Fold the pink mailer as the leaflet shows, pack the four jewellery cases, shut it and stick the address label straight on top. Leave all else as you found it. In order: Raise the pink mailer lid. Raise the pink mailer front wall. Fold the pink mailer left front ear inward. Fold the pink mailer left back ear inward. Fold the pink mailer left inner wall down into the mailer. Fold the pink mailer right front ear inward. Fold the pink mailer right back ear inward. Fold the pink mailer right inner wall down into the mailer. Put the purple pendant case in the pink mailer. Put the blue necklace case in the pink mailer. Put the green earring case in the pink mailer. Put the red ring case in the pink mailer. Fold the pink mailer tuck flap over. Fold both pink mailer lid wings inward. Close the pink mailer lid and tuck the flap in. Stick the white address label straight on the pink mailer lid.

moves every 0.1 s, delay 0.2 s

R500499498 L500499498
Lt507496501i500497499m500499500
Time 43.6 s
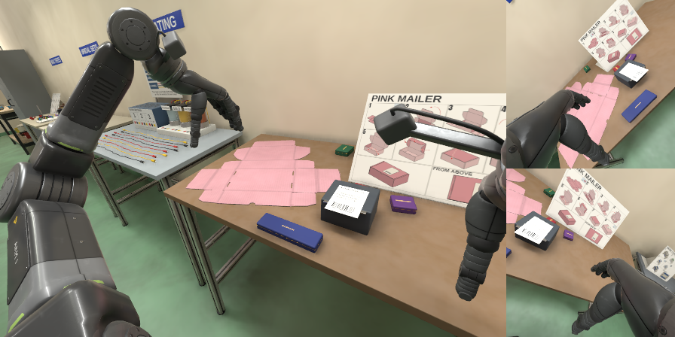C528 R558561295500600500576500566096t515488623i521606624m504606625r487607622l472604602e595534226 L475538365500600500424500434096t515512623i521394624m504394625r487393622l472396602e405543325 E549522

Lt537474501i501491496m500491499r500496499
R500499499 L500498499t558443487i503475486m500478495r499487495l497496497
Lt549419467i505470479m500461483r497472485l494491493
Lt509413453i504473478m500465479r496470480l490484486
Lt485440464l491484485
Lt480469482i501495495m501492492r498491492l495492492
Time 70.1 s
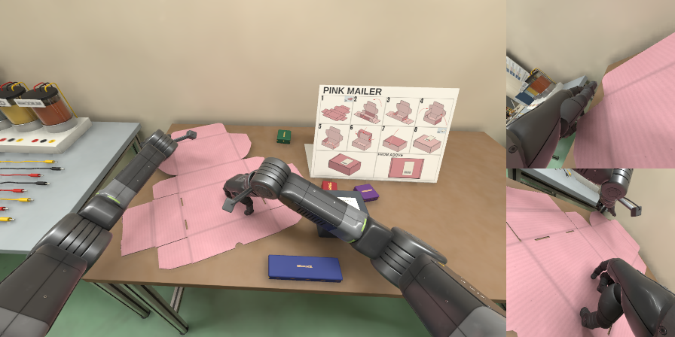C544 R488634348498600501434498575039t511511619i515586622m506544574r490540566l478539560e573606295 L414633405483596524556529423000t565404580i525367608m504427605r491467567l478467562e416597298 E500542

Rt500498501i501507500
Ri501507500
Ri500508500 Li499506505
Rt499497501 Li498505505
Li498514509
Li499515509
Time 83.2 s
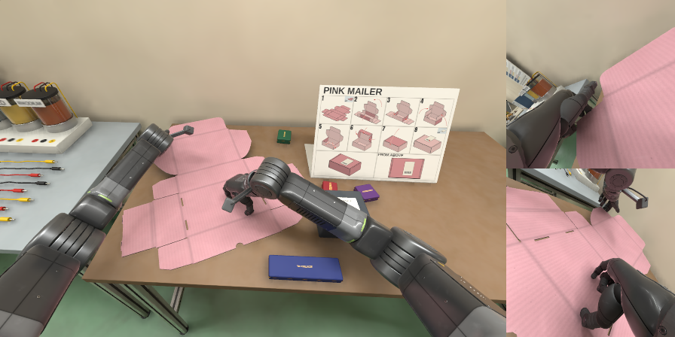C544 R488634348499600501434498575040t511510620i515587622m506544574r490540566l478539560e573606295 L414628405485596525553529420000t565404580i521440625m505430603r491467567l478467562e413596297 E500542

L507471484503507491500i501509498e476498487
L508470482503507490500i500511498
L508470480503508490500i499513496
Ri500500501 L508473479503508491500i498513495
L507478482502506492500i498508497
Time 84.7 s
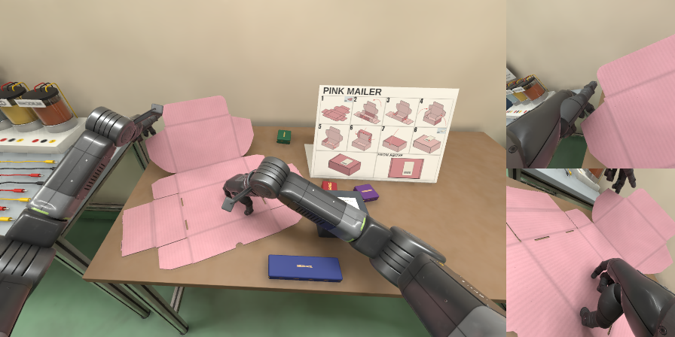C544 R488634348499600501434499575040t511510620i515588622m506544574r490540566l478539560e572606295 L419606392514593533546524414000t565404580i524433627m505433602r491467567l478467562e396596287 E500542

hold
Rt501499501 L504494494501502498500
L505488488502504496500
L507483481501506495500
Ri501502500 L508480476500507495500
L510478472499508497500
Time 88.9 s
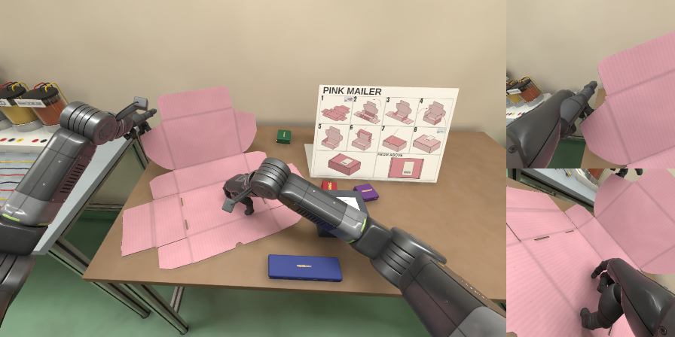C544 R488634349498600502434498575041t510510619i515588622m506544574r490540566l478539560e573606295 L421598385523592533540522411000t565404580i523447626m505433602r491467567l478467562e391595283 E500542

R503510499t503495504i501510503 L490501500499502497500
R503504499499500499500t503494505i501511503 L471502497498506490500
R500501494499501499500t504493505i501512502 L460505495497508485500
R494501486499503499500t505491503i500502500 L465506493497507482500
R490501477500504500500t505491501i499496500 L478508493497507481500
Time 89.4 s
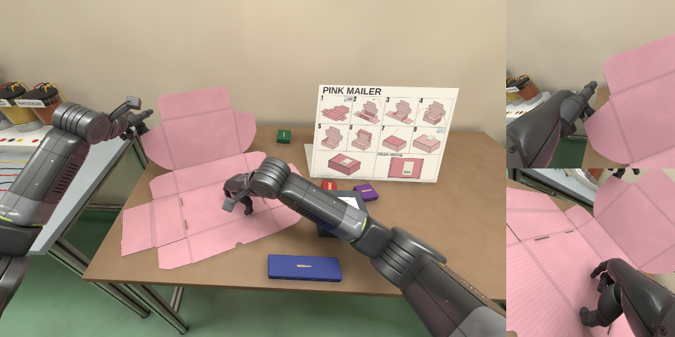C544 R488634348498600502434498575043t512512622i516595625m506544574r490540566l478539560e572606295 L416599385529591531539518410000t565404580i523447626m505433602r491467567l478467562e388594281 E500542

R488501472500505501500t504493500i499495500 L487509492496507481500
R487500471501505501500t505495500i499497500 L491510492496506482500
R486499472501505500500t505496500 L493511493495506482500
R486499473500505500500i500499500 L493513494495506482500
R485499474500505500500t502499500 L494513494495506481500
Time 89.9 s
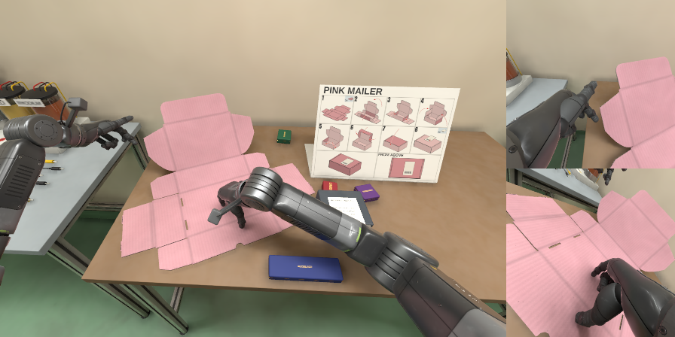C544 R484633340499600501438499579052t514502624i515594625m506544574r490540566l478539560e570609293 L407603381556580521531503405000t565404580i523447625m505433602r491467567l478467562e385594274 E500542

R488501477500504500500t498501500 L495513494495506482500
R491505482t497501500 L497513494494506482500
R496510489500501500500t497501500 L500514494493506482500
R499514493t501500500 L502515495492505482500
R501518495 L507517495490504484500
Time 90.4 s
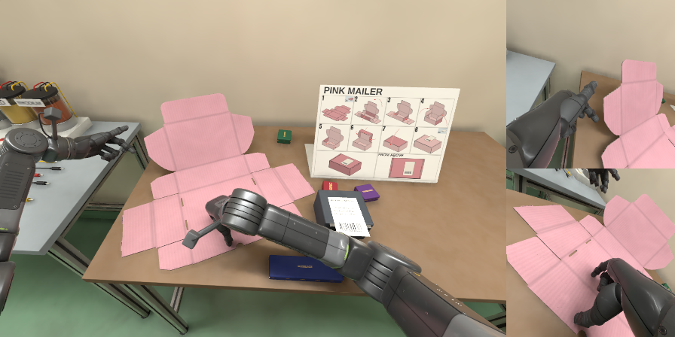C544 R477633328499600502445498583053t514500624i515593625m506544574r490540566l478539560e564613291 L404609378582557506518485403000t565404580i523447625m505433602r491467567l478467562e388596277 E500542

R502521497t507499500 L512518496488502485500
R503524497t509499501 L517519497487502486500
R504527497t510500501 L518518498487501486500
R504528497t512500501 L515514499489501490500
Rt513500502i501501501 L508509500493500494500
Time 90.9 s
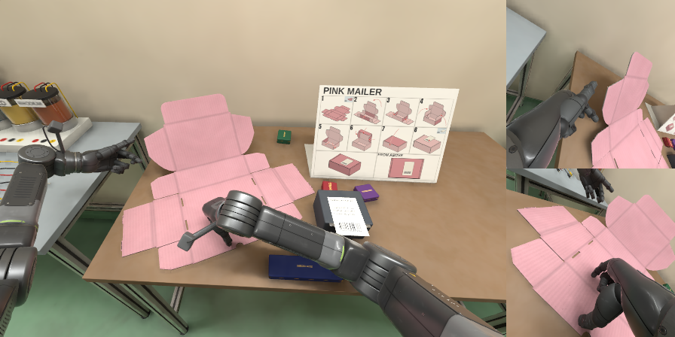C544 R475634328500600501444499583053t508500623i515593625m506544574r490540566l478539560e562613291 L408617376595532493505464407000t565404580i523447625m505433602r491467567l478467562e393596284 E500542

R500500501500500500500t515503502i501498501 L496495502503500503500
Rt516503502
Rt511502500 L496495501
Rt496500500
Rt494501500
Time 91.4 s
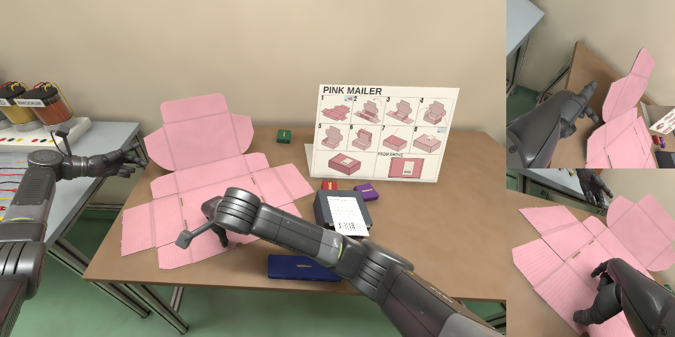C544 R475633327501600500444501583050t521502625i515592626m506544574r490540566l478539560e561612291 L410619375596525491503459409000t565404580i523447625m505433602r491467567l478467562e395596285 E500542

R502503499t494505500i500495500m500500499l500500499
R503506500t495513500i500486500m500500497r500500497l501500497
R503508501t496521499i501480499
R503510501t497517500i501486500m500500497r500500497l501501497
R503512501t497511500i501496500m500500497r500500497l501501497
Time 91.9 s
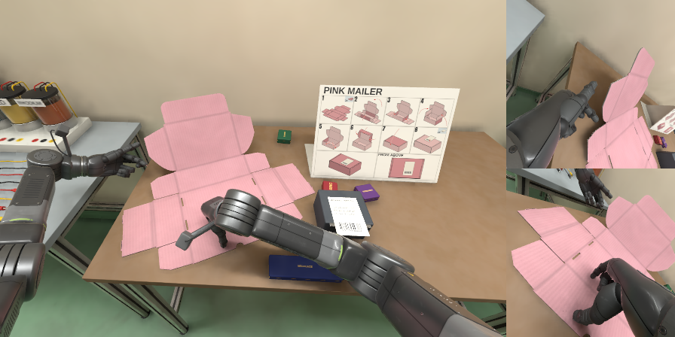C544 R474633327500600501444499583048t519503625i515587626m506544573r490540565l478539559e561613291 L410619375596526491503459409000t565404580i523447625m505433602r491467567l478467562e395596285 E500542

Rt497506500i500504500m500500497
R503513501t497503500i500507500m500500497r500500497l500500498
Rt498501500i500508500m500500497r500501498l500500498
Rt498500500i500509500l500501499
Rt498499500i500510500m501500500r500501500l500500501
Ri500509500m500500502r500501502l500500502
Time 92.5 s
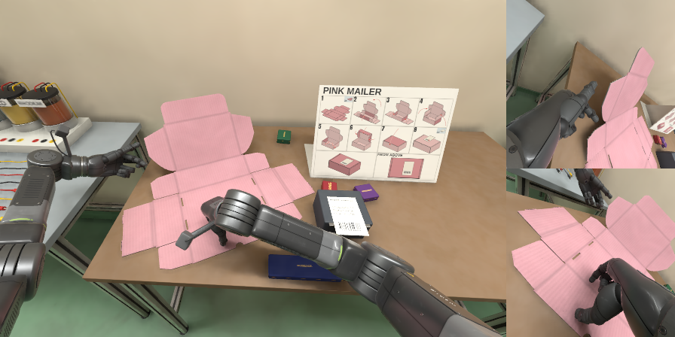C544 R474633328499600501444499583039t518506625i515578625m506544567r490540560l479540554e561613291 L410619375596526491503459409000t565404580i523447625m505433602r491467567l478467562e395596286 E500542

Rt498498500i500509500m500500503r500500503l500499502 L501500502499499500500
Rm500500503l500499502 L502502508495496499500
R504513501m500500503r500500502l500499502 L504505514490491499500
Ri500506500r500500502 L510505517489489500500
Rm500500502l501500501 L516502515492491501500
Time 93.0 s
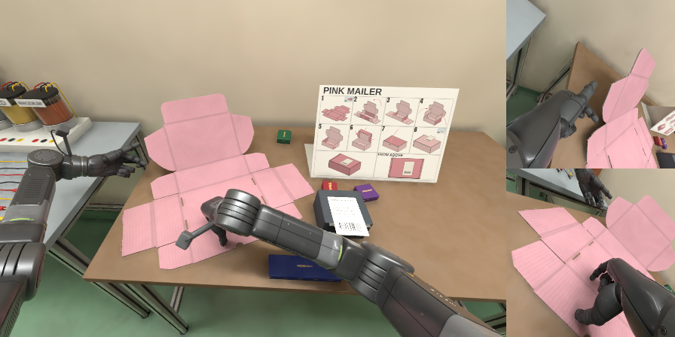C544 R474633328499600501444499583043t517505624i515584625m506544569r491541562l478540556e561613291 L410619376597525493504457410000t565404580i523447625m505433602r491467567l478467562e395596286 E500542

Rl501500501 L522500512496494501500
Ri500505500 L526498510499498500500
Rm500500501r499500501 L526491501503505499500
L523484491507511499500
L518485487508513501500
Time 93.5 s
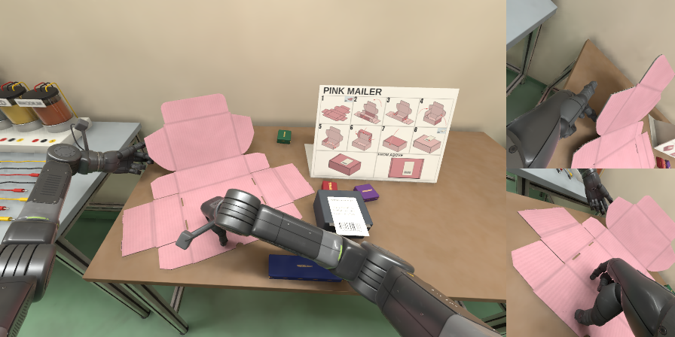C544 R474633328499600501444499583044t517505624i515585625m506544572r491541564l479539558e561613291 L418621383597525502515447416000t565404580i523447625m505433602r491467567l478467562e398599287 E500542

L514492490507512502500
L513497493506511502500
L514498494505511502500
L513500495503510504500
L512502497502510505500
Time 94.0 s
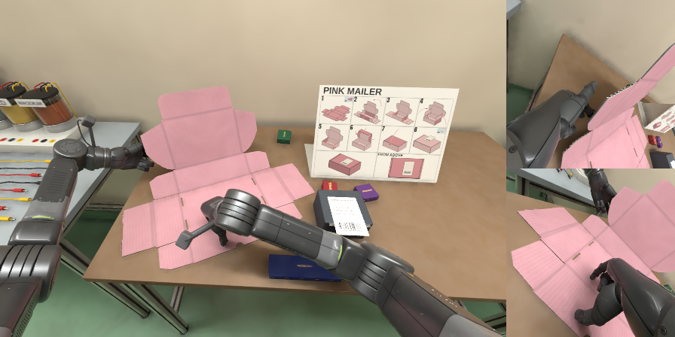C544 R474633328499600501444499583045t517505624i515585625m506544573r490541564l479539558e561613291 L427616378595527487500457410000t565404580i523446626m505433602r491467567l478467562e399599287 E500542

L512504498501510506500
L512505498501510507500
L512508498502511510500
L513512497503512512500
L513511493502512515500
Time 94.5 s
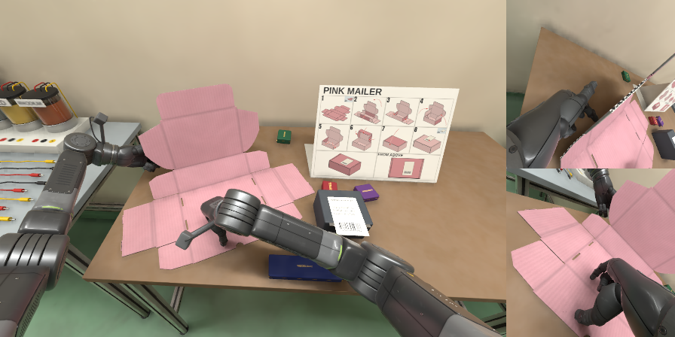C544 R474633328499600501444499583045t517505624i515585625m506544573r490541564l479539558e561613291 L432617376589535472487460409000t565404580i523446626m505433602r491467567l478467562e402596291 E500542

L512509489500511516500
L511501487498508516500
L510494488497505515500
L510490487500503515500
L511490485504503514500
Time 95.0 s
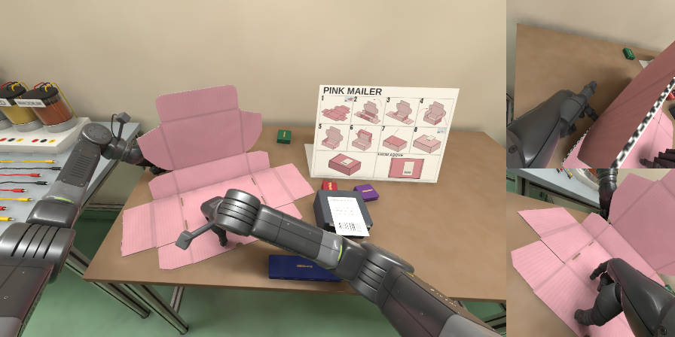C544 R474633328499600501444499583045t517505624i515585625m506544573r490541564l479539558e561613291 L437622371572555458481457412000t565404580i523445626m505433602r491467567l478467562e403594293 E500542

L512492483507504513500
L512494483508504513500e486503487
L512495484509505513500
L512497485509505512500
L510498490507504509500
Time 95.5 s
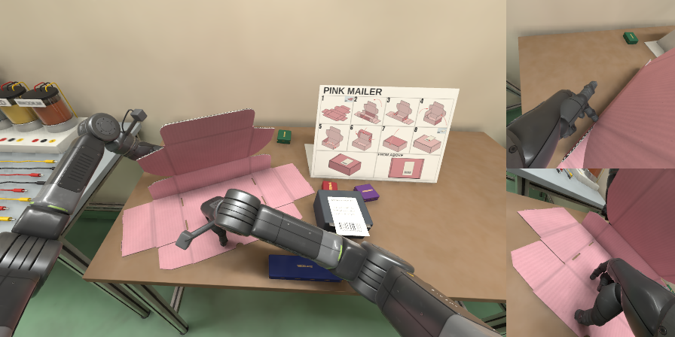C544 R474633328499600501444499583045t517504624i515585625m506544573r490541564l479539558e561613291 L440619364554574459486460410000t565404580i523446626m505433602r491467567l478467562e398596288 E500542

L506500494503503505500
L504500498501502502500
hold
hold
L506500494503501504500
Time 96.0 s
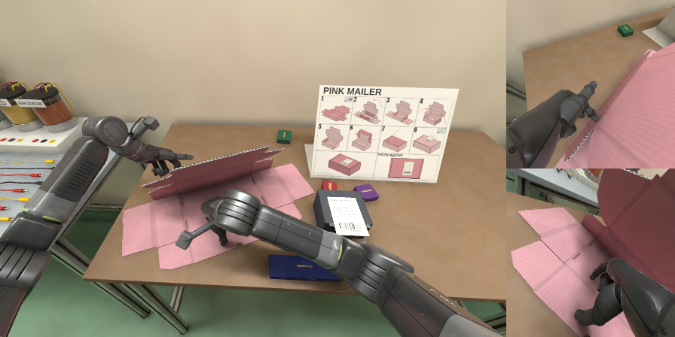C544 R474634328499600501444499583045t517505624i515586625m506544573r490541564l479539558e561613291 L443619360541584464486467407000t565404580i523446626m505433602r491467567l478467562e395596285 E500542

L510502488507503508500
L512504484510504511500
L511505485510504511500
L511506487509504511500
L511508487508503510500
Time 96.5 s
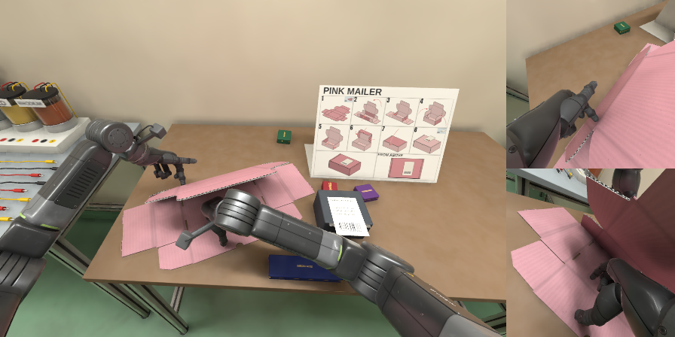C544 R474634328499600501444499583045t517505624i515586625m506544573r490541564l479539558e561613291 L445620356531590470486473405000t565404580i523446626m505433602r491467567l478467562e393597283 E500542

L509509489507502509500
L508509490506502507500
L506508493503502504500
L505508495501502502500
L505507496499501501500
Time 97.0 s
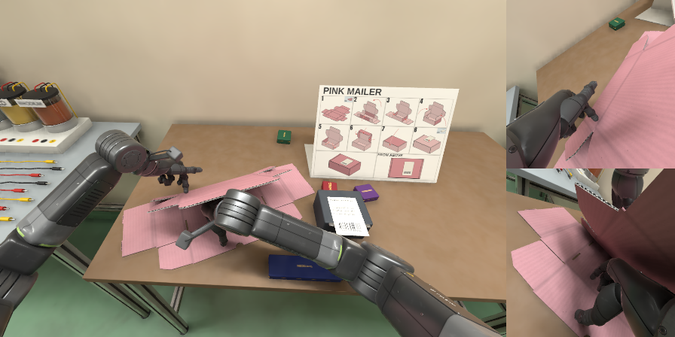C544 R474634328499600501444499583045t517505624i515586625m506544573r490541564l479539558e561613291 L447622352515598484486486402000t565404580i523445626m505433602r491467567l478467562e391599279 E500542

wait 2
L504507497
hold
L505509495
L506512493
L506514491498501501500
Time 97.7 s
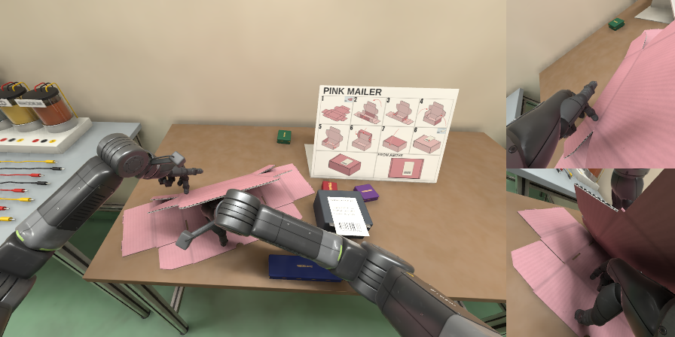C544 R474634328499600501444499583045t517505624i515586625m506544573r490541564l479539558e561613291 L448622352513598486486488402000t565404580i523444626m505433602r491467567l478467562e390599278 E500542

L507517490
L507518490
L507519491
L506518492
hold
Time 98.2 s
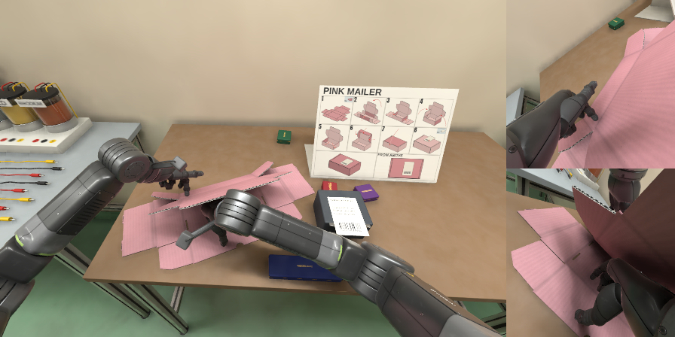C544 R474634328499600501444499583045t517505624i515586625m506544573r490541564l479539558e561613292 L448624351512599488487489401000t565404580i523444626m505433602r491467567l478467562e390600277 E500542

hold
L507520491
L507522490
hold
L507522490
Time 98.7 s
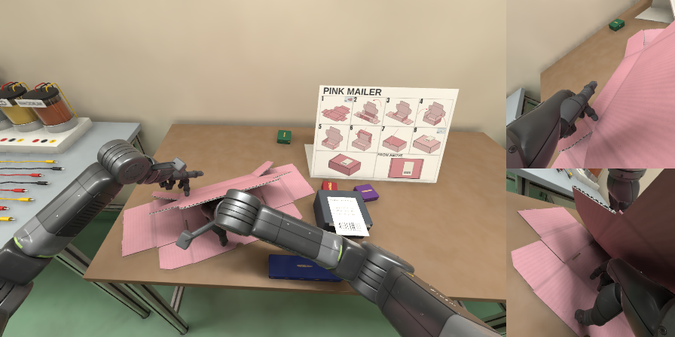C544 R474634328499600501444499583045t517505624i515586625m506544573r490541564l479539558e561613292 L448624351513599489487491401000t565404580i523444626m505433602r491467567l478467562e390600277 E500542

hold
L507522491
L507521491
L507520492
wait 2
L507521491
L507522490
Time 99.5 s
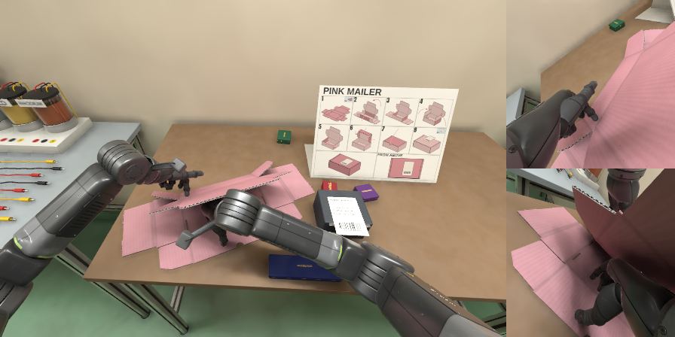C544 R474634328500600501444499583045t517505624i515586625m506544573r490541564l479539558e561613292 L448624351513599489487491401000t565404580i523444626m505433602r491467567l478467562e390600277 E500542

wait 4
L507521491
L507520491
hold
hold
L507521491
L507523491
hold
L507523490
hold
hold
L507521491
L506520491
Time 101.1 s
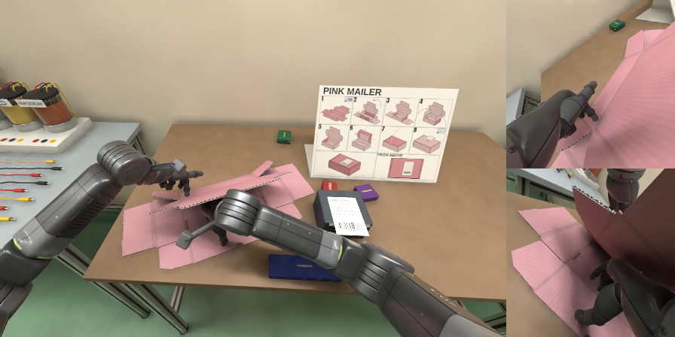C544 R474634328500600501444499583045t517505624i515586625m506544573r490541564l479539558e561613292 L448624351513599489487491401000t565404580i523444626m505433602r491467567l478467562e390600276 E500542

hold
hold
L507522491
L507523491
hold
L507523490
hold
hold
L507522491
L507520491
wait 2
L507522491
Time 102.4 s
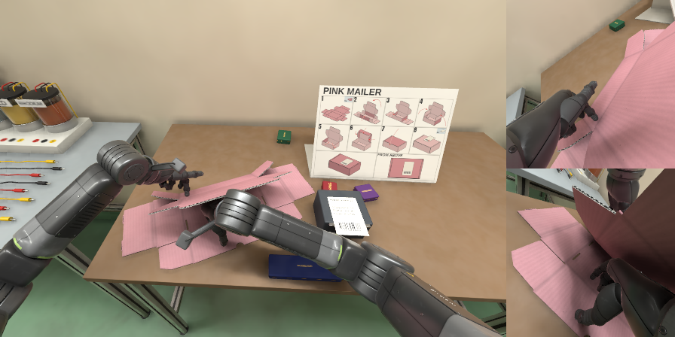C544 R474634328500600501444499583045t517505624i515586625m506544573r490541564l479539558e561613292 L448624350513599489487491401000t565404580i523443626m505433602r491467567l478467562e390600276 E500542

L507524490
L507524490
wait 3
L507522491
L507521491
hold
hold
L507522491
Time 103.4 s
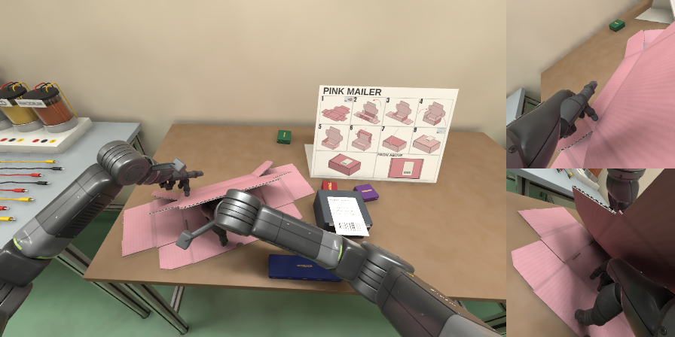C544 R474634328500600501444499583045t517505624i515586625m506544573r490541564l479539558e561613292 L448624351513599490487491401000t565404580i523444626m505433602r491467567l478467562e390600276 E500542

L507523490
hold
L507524489
L507525489
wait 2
L508525490
hold
